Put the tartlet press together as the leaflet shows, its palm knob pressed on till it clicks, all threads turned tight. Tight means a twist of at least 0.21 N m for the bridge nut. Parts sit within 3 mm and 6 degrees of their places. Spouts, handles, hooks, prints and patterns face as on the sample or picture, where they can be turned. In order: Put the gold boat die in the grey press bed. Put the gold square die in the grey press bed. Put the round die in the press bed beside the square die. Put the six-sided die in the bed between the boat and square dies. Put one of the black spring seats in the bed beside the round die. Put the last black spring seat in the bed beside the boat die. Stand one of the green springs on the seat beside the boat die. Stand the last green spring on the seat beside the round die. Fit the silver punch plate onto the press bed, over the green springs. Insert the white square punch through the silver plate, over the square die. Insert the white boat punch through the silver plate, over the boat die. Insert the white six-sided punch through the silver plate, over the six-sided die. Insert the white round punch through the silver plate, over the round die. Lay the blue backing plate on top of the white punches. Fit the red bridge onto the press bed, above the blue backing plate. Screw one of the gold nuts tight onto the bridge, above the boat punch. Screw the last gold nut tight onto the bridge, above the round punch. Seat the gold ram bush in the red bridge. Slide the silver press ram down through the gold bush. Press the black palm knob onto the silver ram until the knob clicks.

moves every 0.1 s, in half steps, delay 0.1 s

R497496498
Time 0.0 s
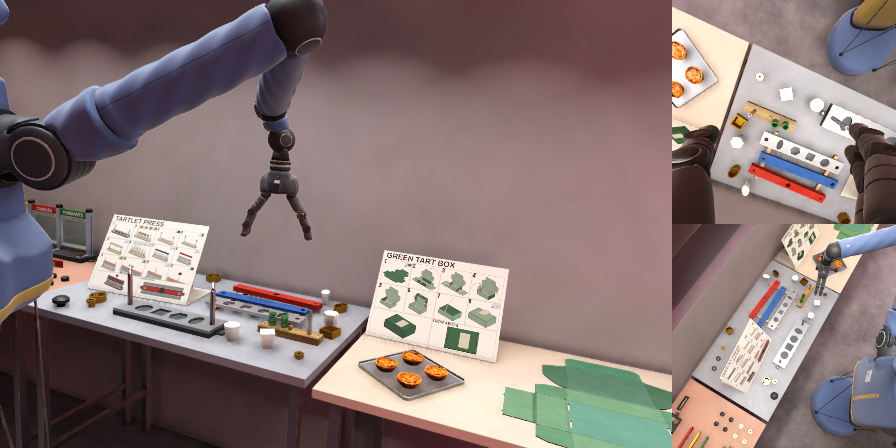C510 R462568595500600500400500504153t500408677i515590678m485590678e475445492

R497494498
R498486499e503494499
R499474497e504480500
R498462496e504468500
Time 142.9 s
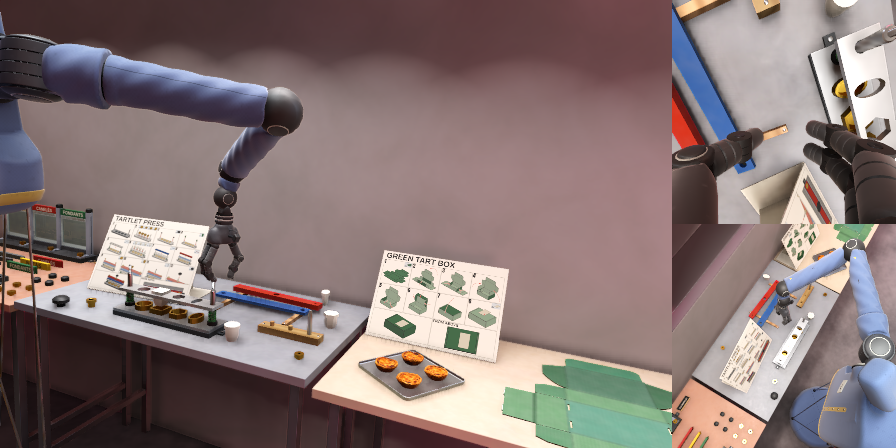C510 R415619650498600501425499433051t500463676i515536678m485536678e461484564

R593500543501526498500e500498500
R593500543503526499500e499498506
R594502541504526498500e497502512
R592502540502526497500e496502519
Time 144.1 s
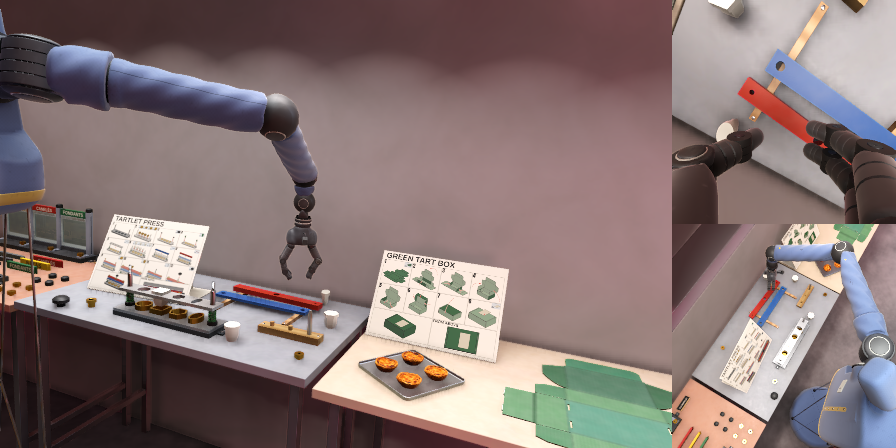C510 R479622679499600504401499489051t500463676i515536678m485536678e458487578

R590500544503526499500e466526582
R583508540502524497500
R571514533502520497500
R542524520502512497500
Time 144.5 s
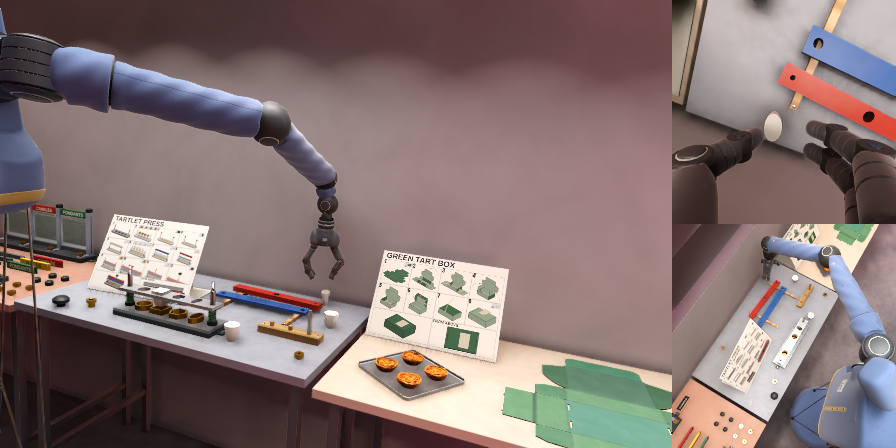C510 R499624688499600505400499507051t500463676i515536678m485536678e451491593

R513528505
R498518496
R495504497
hold
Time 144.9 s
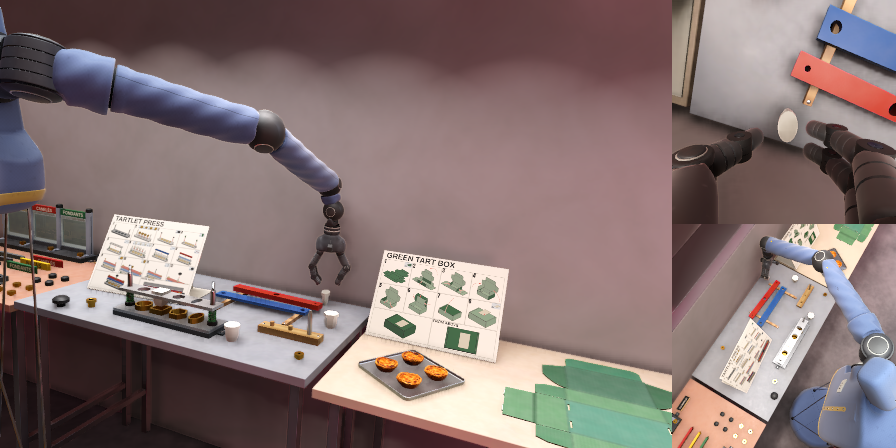C510 R503629690500600506401499511051t500463676i515536678m485536678e447497600

hold
hold
R495496497
hold
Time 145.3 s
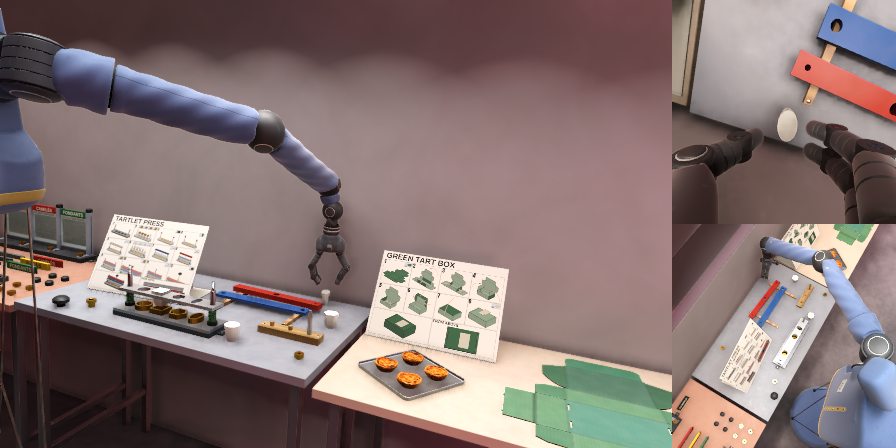C510 R503629690500600506401500511051t500463676i515536678m485536678e447497600

hold
R495496497
hold
hold
R494512499t500503500i500496500m500496500
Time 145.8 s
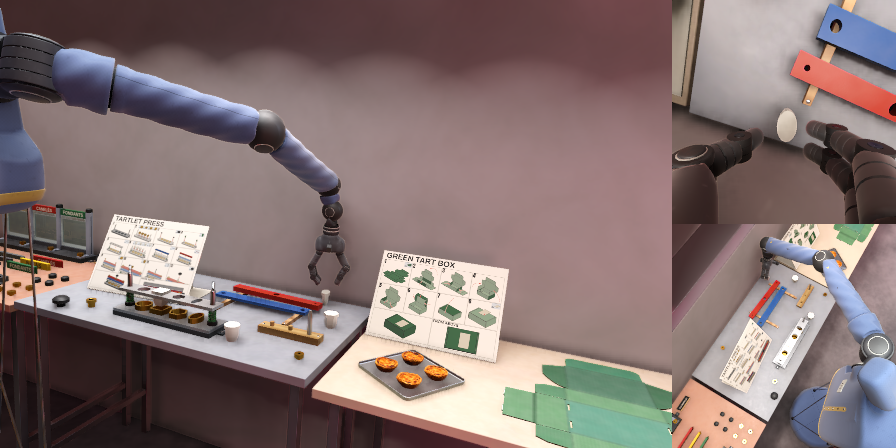C510 R503629690500600506401500511051t500463676i515536678m485536678e447497600

R493528500t500504500i500495500m500495500
R493538500t500500501i500499500m500499500
R497538498t500504499i500497499m500497499
R498528496t500502500i500498500m500499500
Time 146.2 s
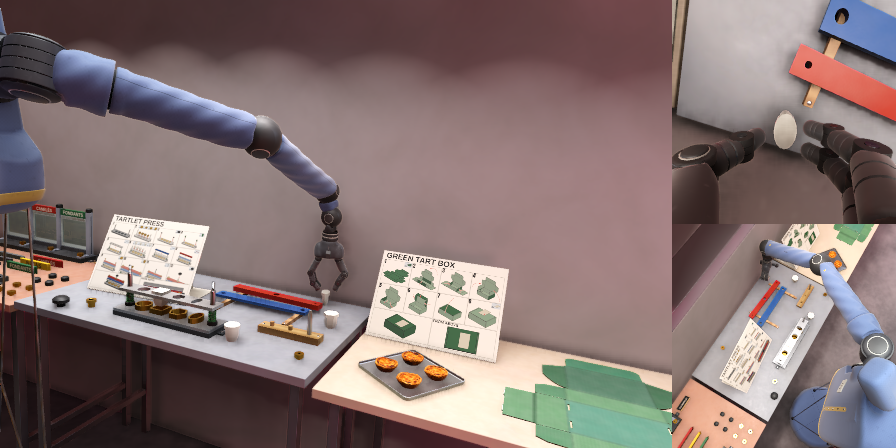C510 R502636691500600506401500510045t500465677i515533678m485533678e444501603

R495516497t500505499i500496499m500496499
R496504495t500509498i500492499m500492499
R496498495t500499500i500501500m500501500
Rt500497501i500502501m500502501
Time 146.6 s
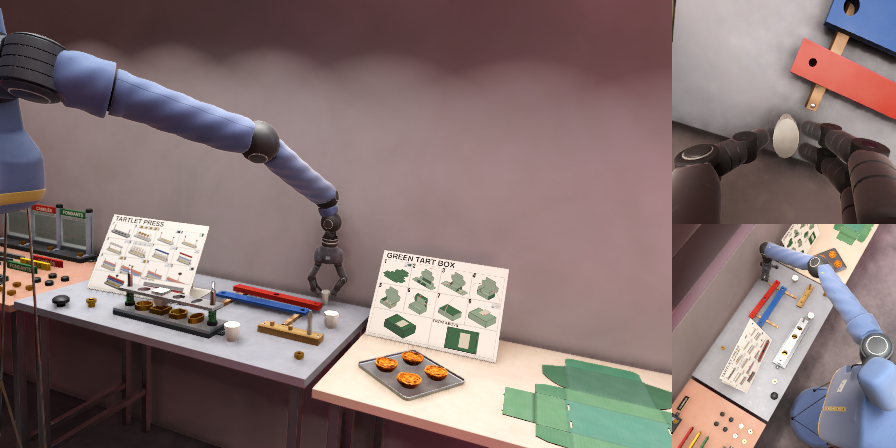C510 R502640691500600506401500510033t500472675i515527677m485527677e442505605

hold
Rt500503501i500497501m500497501
Ri500495500
Rt500505500i500495500m500495500
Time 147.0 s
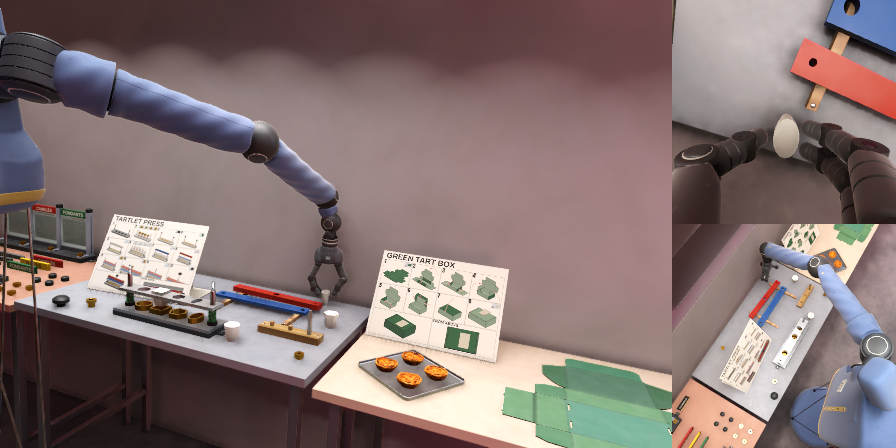C510 R502640691500600506401500510037t500470677i515529678m485529678e442505605

Rt500505500i500494500m500495500
Rt500505500i500495500m500495500
Rt500505500i500495500m500495500
Rt500502499i500498499m500498499
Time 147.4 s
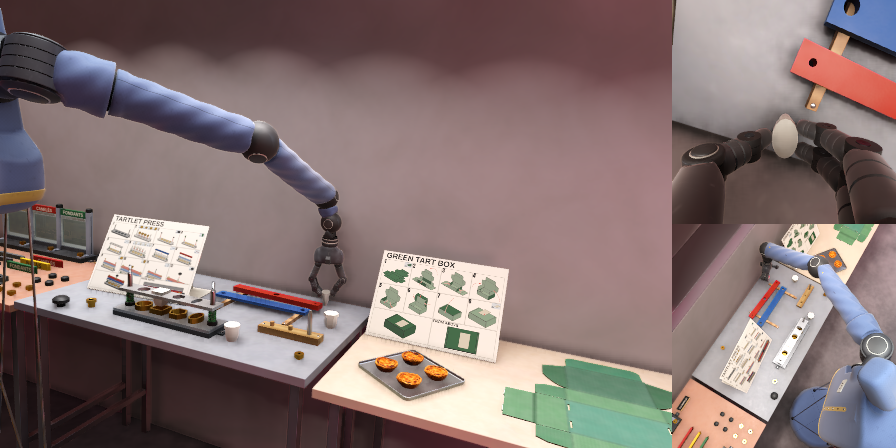C510 R502640691500600506401500510028t500475677i515524679m485525678e442505605

Rt500508497i500494498m500494498
Rt500513495i500490496m500490496
Rt500515494i500488496m500489496
Rm500489496
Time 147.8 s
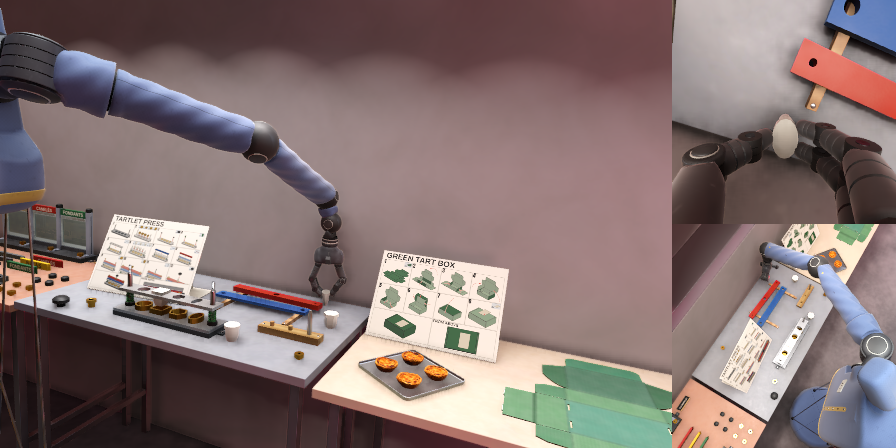C510 R502640691500600506401500510025t500476676i515523678m485523678e442505605

Rt500514495
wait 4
R496494495
hold
hold
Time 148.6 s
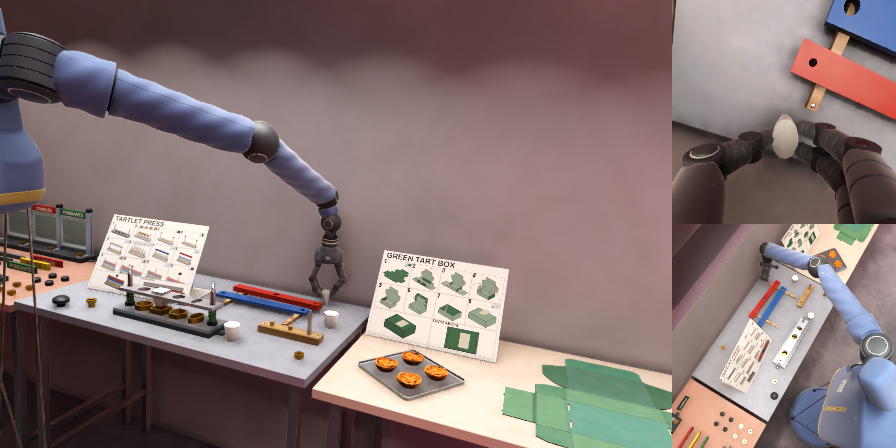C510 R502640691500600506401500510025t500476676i515523678m485523678e442505605

R496496495
hold
R496492495
R496472495
R492450493500504500500
R473438479500516500500
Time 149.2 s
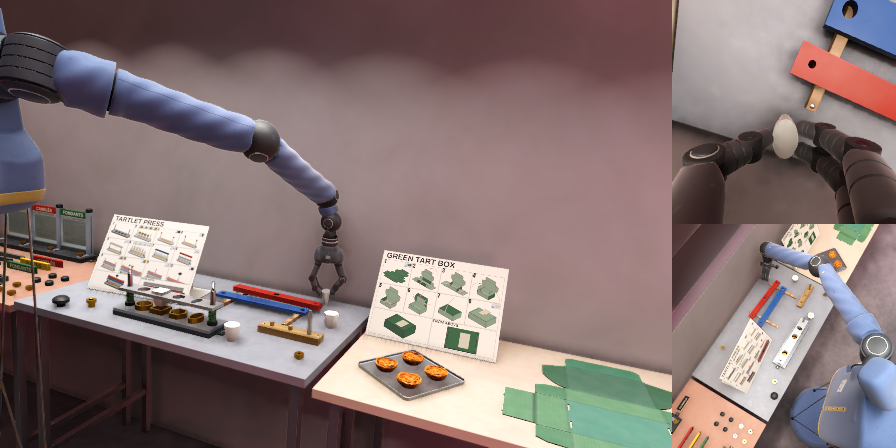C510 R502640690500600506401500510025t500476676i515523678m485523678e444503603

R451436462500526500500
R442438452500532500500e541462427
R436448451499536502500
R433460452499538502500
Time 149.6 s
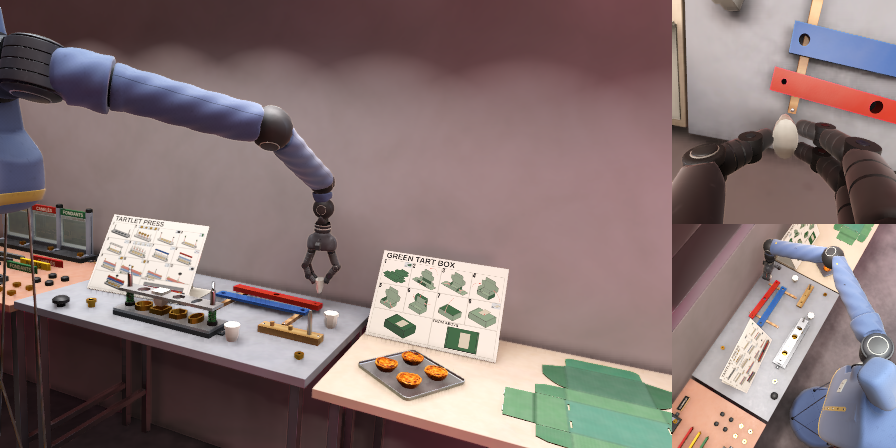C510 R496627685502600506403501524025t500476676i515523678m485523678e454493586

R435472453499538502500
R435484453498536503500
R435490453500536504500
R434496450501538503500
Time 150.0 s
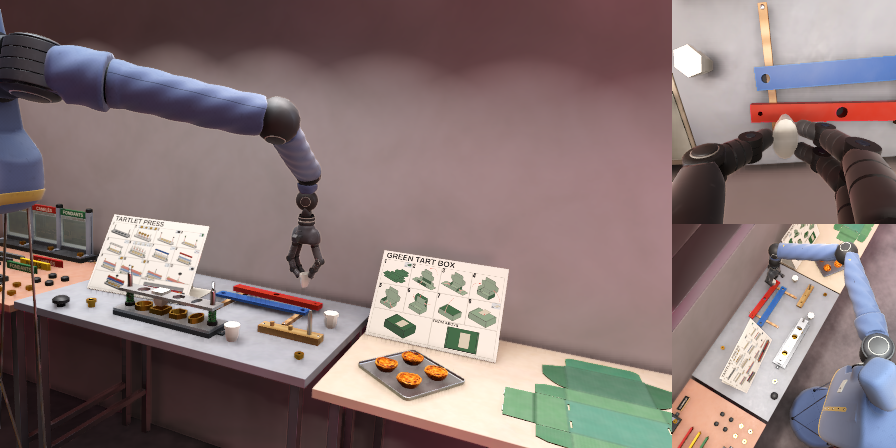C510 R480619673504600505415501553025t500476676i515523678m485523678e459489570

R434502450499538502500
R435506453499536502500
R435508453499536502500
R433512452499536502500
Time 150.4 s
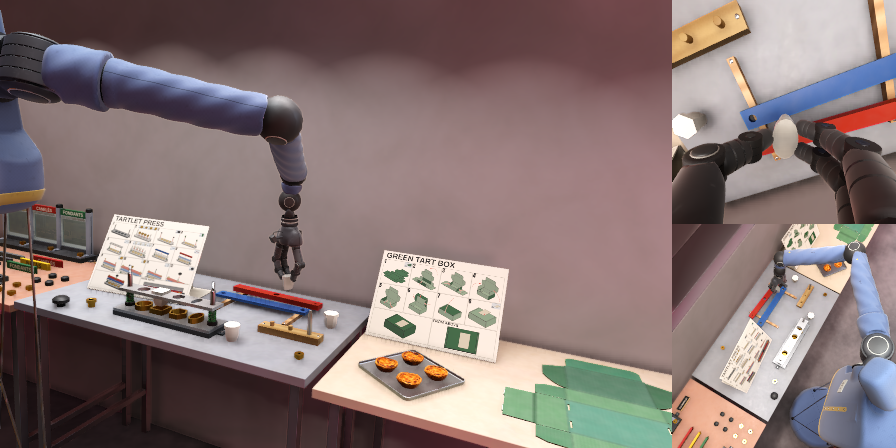C510 R467620663505600504434500575025t500476676i515523678m485523678e462490560

R436514451499536502500e504502474
R436516451502536501500e502504480
R435516453502538501500e501506482
R436516451499538502500
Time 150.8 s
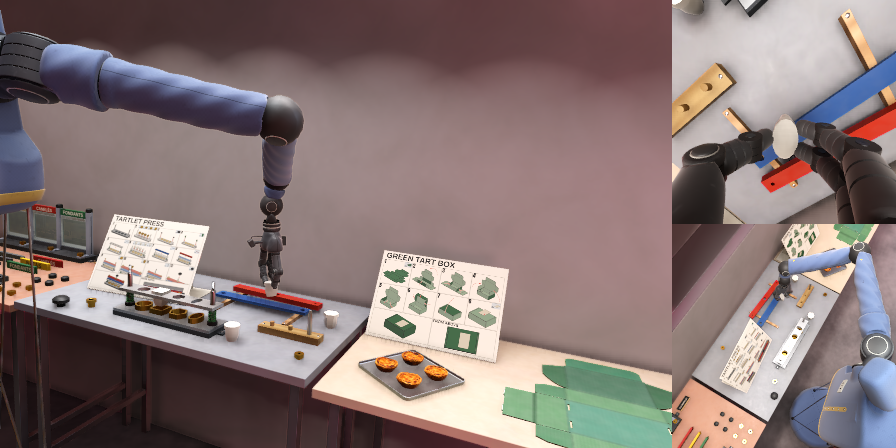C510 R455623654505600503455500589025t500476676i515523678m485523678e462490553

R436518451499536502500
R437518454502536501500
R435518453502536501500
R437518454499536502500
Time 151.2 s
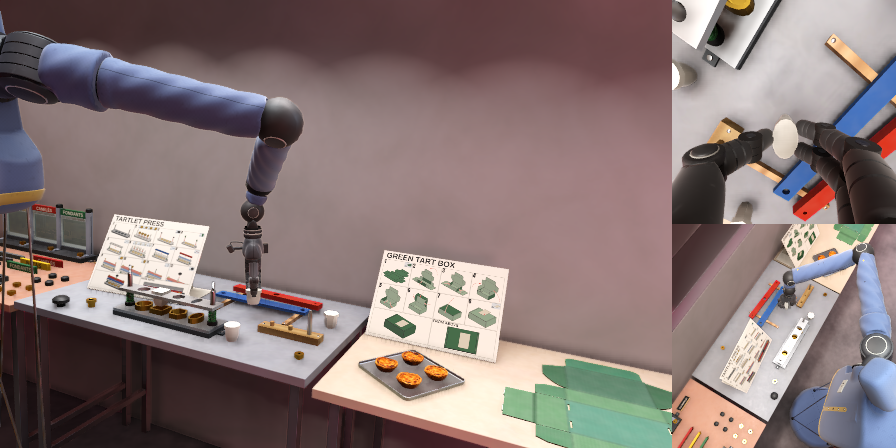C510 R439629642506600502485499599025t500476676i515523678m485523678e463492549

R442524457499534502500
R458534469499524502500
R478540482499512502500
R490532494
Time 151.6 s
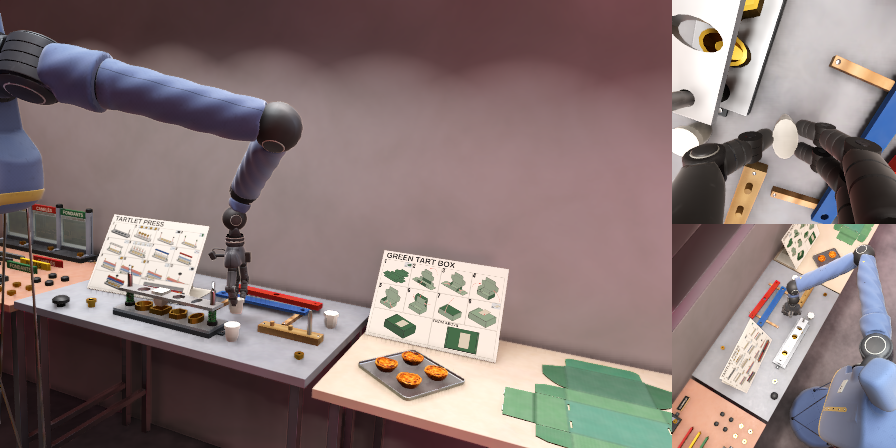C510 R427635633505600501509499600025t500476676i515523678m485523678e462495548

R495520497500500500500
R498506499
hold
hold
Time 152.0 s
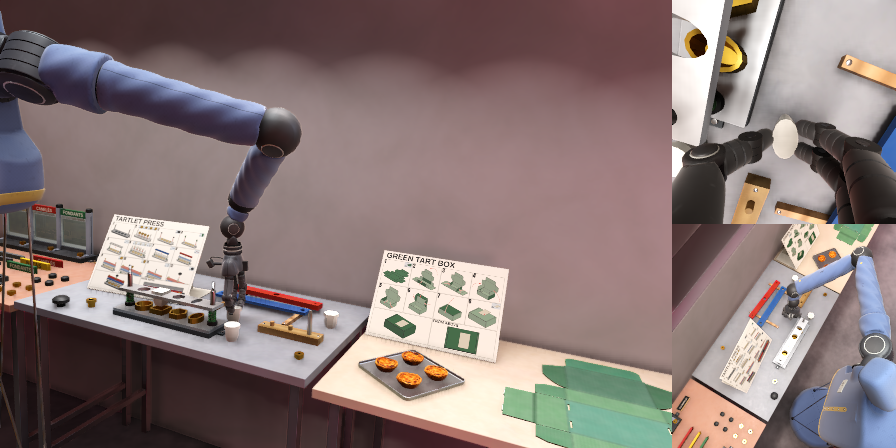C510 R426641633505600500511499599025t500476676i515523678m485523678e462497549

hold
hold
hold
R497498501
R499498502
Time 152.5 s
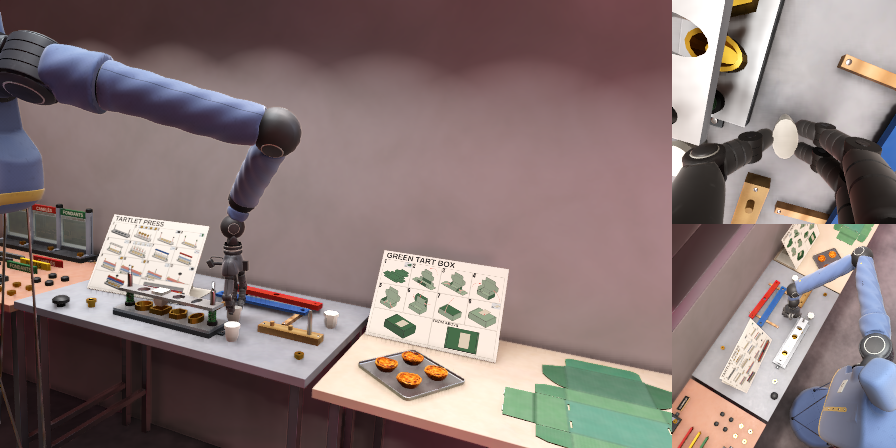C510 R427640633505600500511499599025t500476676i515523678m485523678e462497549

hold
hold
hold
Rt500507498i500494498m500494498
R497498498t500501500i500499500m500499500
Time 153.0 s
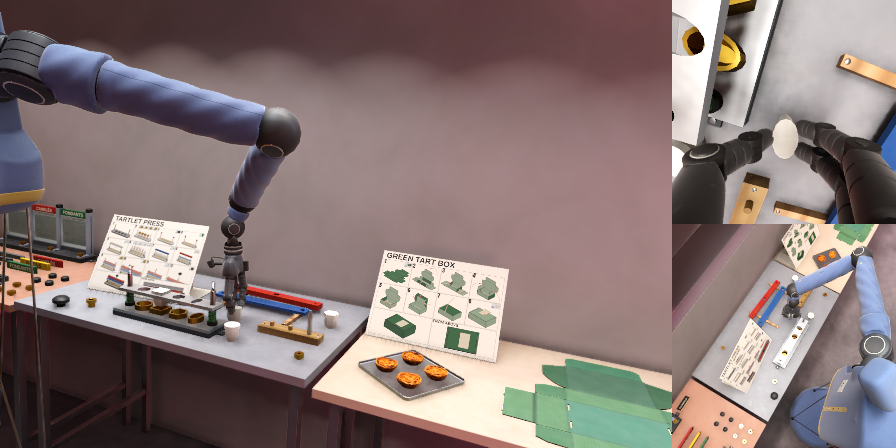C510 R427641633505600500511499599025t500476676i515523678m485523678e462497549

Rt500499500i500502500m500501500
R498492499t500497500i500503500m500503500
R498474499t500496500i500504500m500504500
R498456499501498498500t500492500i500508500m500508500e505476491
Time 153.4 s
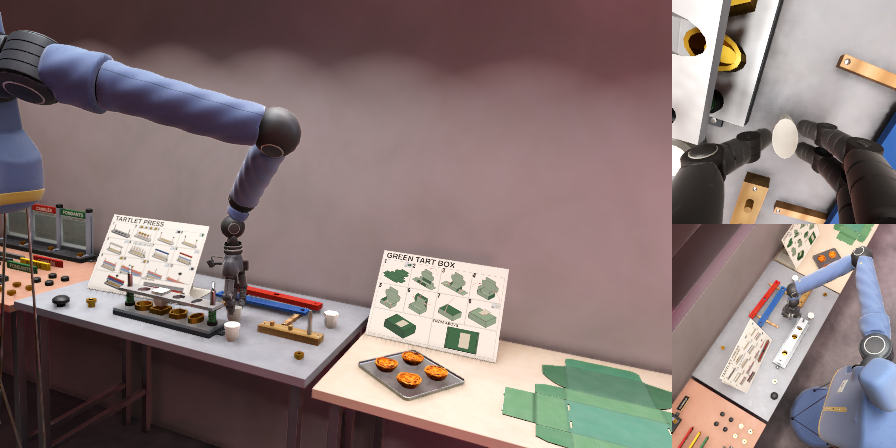C510 R427640633505600500511499599030t500474676i515525678m485526678e462497549

R497448498500490500500t500484500i500516500m500515500e506474485
R498448499500480500500m500514500e505478484
R499464497499472502500e504484486
R500482500499466502500e502496489
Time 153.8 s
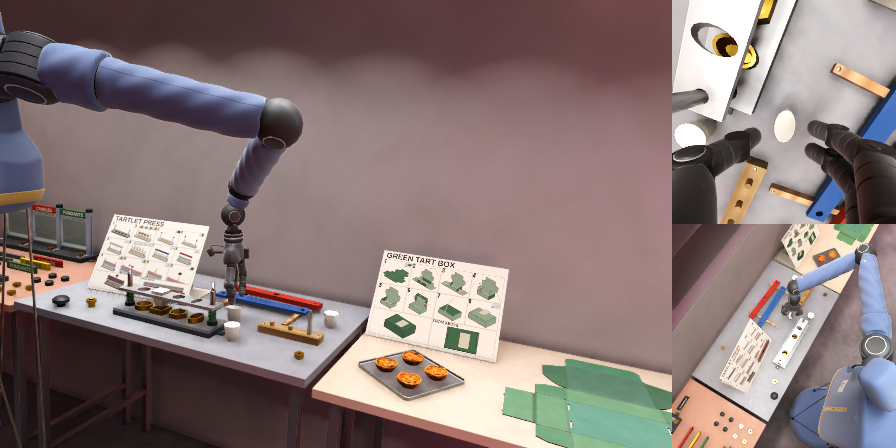C510 R427629633505600502500498600059t500459677i515540678m485540678e463492546

R500492500499464502500e501496494
R498492499500466500500e500496496
R498490499500466500500
R499492497499464502500
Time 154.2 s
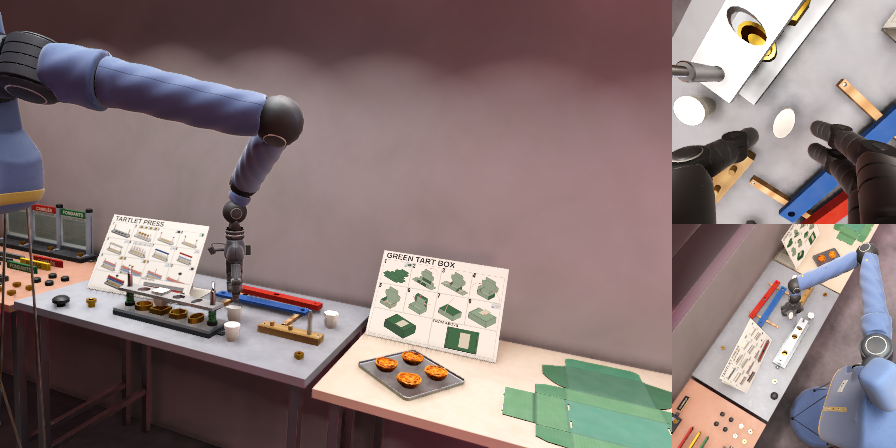C510 R427628633504600502473499596063t500457676i515542678m485542678e463491545

R499492497499464502500
R499492497500466500500
R500492500500466500500
R500492500500464500500
